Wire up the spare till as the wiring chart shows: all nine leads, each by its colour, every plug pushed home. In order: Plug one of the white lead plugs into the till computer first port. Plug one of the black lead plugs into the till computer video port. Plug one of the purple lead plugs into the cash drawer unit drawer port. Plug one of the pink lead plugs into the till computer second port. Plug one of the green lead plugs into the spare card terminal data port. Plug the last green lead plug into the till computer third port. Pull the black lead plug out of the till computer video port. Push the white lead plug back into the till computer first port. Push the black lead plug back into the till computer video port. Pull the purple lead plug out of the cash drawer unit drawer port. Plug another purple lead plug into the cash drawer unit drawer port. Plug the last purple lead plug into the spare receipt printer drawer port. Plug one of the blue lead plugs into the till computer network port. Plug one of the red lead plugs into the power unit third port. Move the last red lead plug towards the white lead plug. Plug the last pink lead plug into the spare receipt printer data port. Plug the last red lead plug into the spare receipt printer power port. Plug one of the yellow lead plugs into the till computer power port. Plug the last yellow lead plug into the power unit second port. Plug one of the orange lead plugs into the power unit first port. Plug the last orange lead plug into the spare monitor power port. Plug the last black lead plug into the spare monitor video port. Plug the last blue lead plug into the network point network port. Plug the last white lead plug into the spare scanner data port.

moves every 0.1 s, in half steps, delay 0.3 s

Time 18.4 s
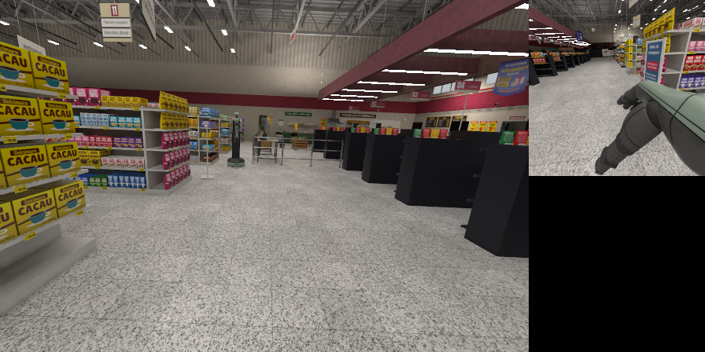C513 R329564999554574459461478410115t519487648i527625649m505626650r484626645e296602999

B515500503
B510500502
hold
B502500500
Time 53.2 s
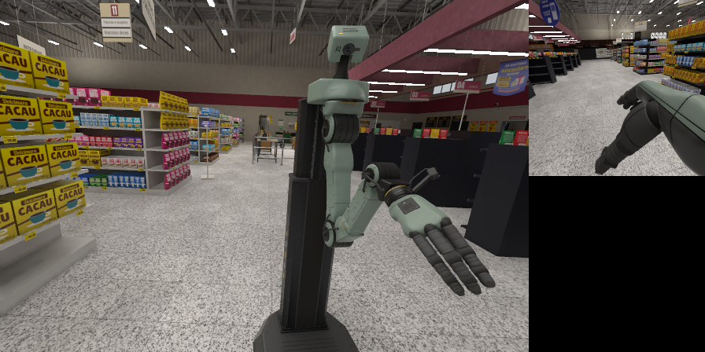C513 R599564341549574453453478415115t519487648i527625649m505626650r484626645e576602443

B552500499
B554500500
B556500500
B557500499
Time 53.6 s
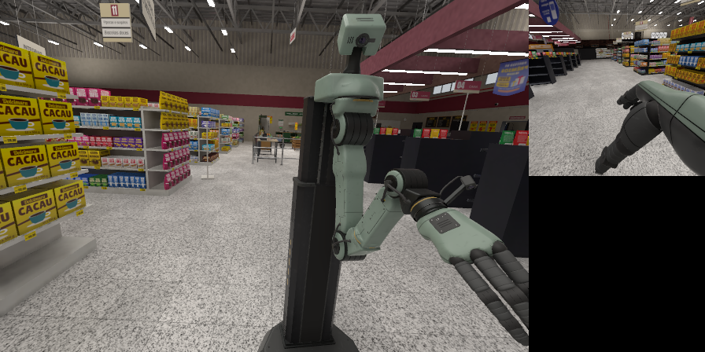C513 R602564319549574453453478415115t519487648i527625649m505626650r484626645e579602422

B559500499
B560500500
B561500500
B562500499
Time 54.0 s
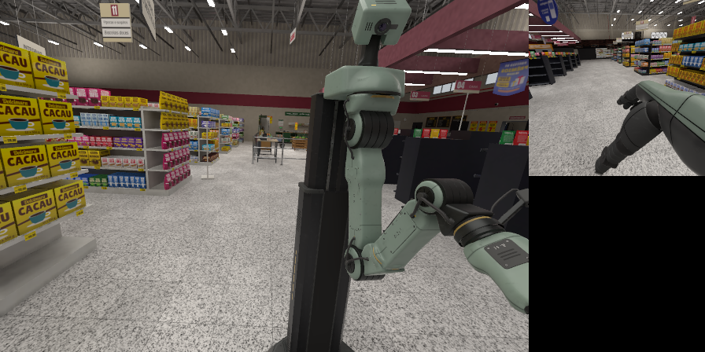C513 R604564294549574453452478415115t519487648i527625649m505626650r484626645e582602397

B563500499
B564500500
B565500500
B566500499
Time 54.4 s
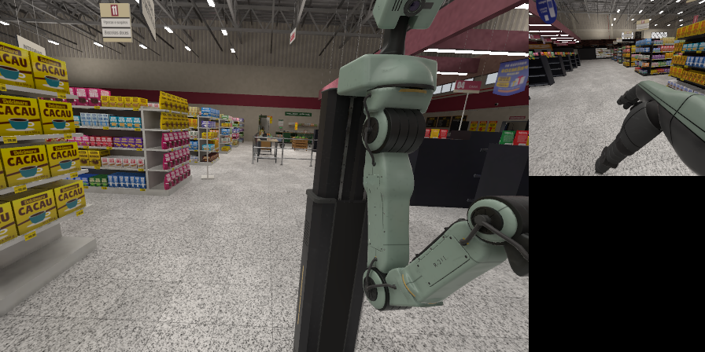C513 R607564267549574453452478415115t519487648i527625649m505626650r484626645e585602370

B566500499
B566500499
B567500500
B567500500
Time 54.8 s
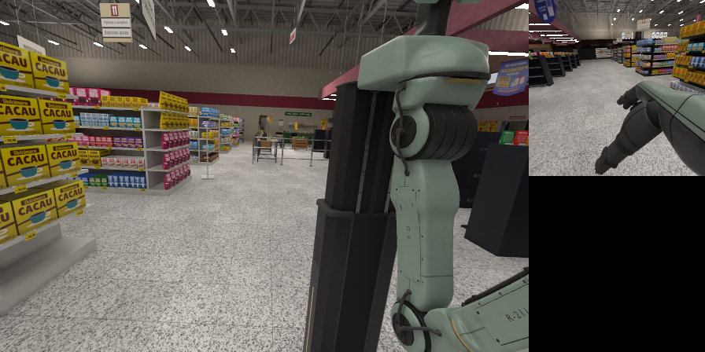C513 R610564238549574453452478415115t519487648i527625649m505626650r484626645e588602341

B567500499
B567500499
B568500499
B567500500
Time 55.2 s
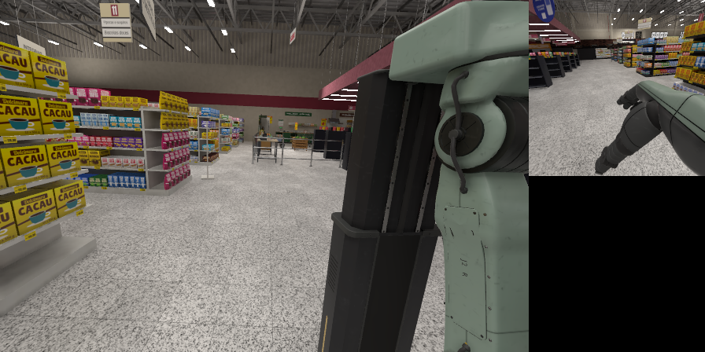C513 R614564208549574453452478415115t519487648i527625649m505626650r484626645e591602311

B567500500
B566500499
B566499499
B565500500
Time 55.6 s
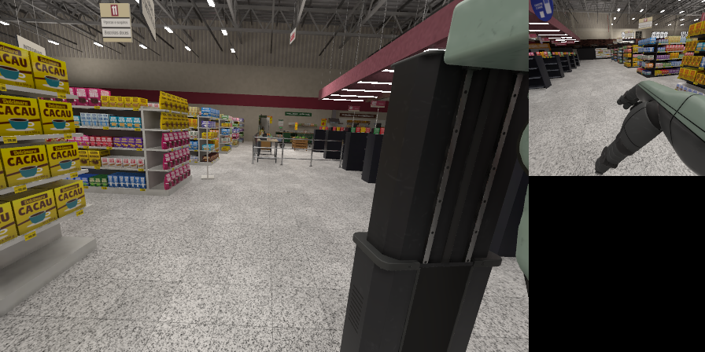C513 R617564178549574453452478415115t519487648i527625649m505626650r484626645e595602281

B564500502
B563500500
B563500499
B562500499
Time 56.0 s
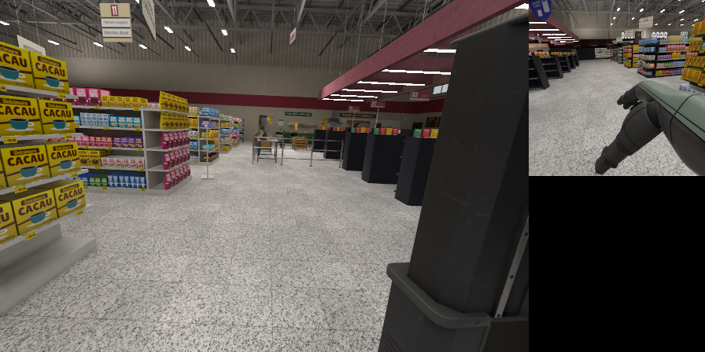C513 R620564148549574453452478415115t519487648i527625649m505626650r484626645e598602252

B560500499
B559500499
B558500500
B557500500
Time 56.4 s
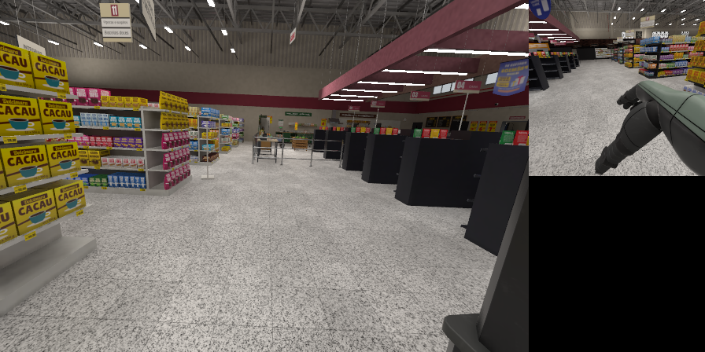C513 R623564120549574453452478415115t519487648i527625649m505626650r484626645e601602223

B555500500
B553500499
B551500499
B549500500
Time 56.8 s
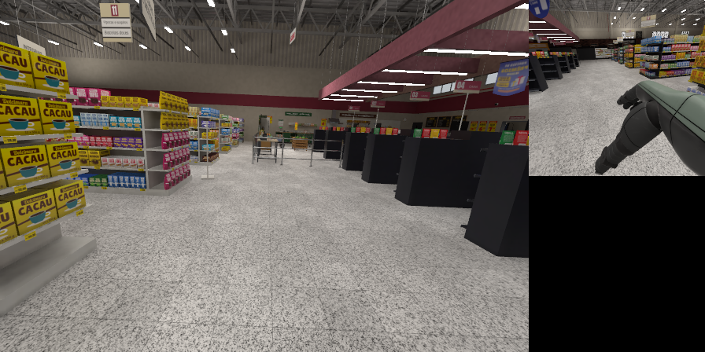C513 R625564094548574453452478415115t519487648i527625649m505626650r484626645e604602197

B548500500
B546500500
B544500499
B542500499
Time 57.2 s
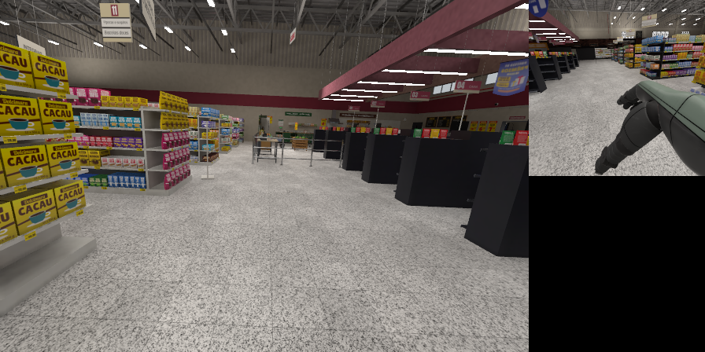C513 R627564071548574453451478415115t519487648i527625649m505626650r484626645e606602175

B539500500
B537500500
B535500500
B533500500
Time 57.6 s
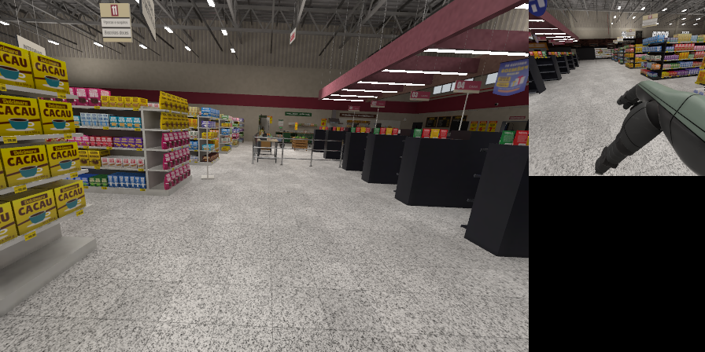C513 R629564051548574453451478416115t519487648i527625649m505626650r484626645e608602155

B530500500
B527500500
B525500500
B523500499
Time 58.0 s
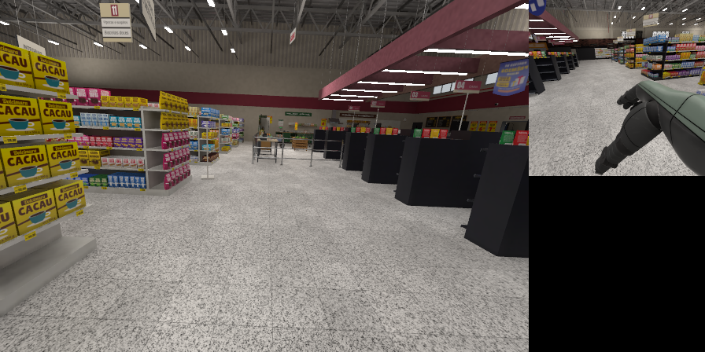C513 R631564036548574453451478416115t519487648i527625649m505626650r484626645e610602139

B520500499
B517500500
B515500500
B512500500
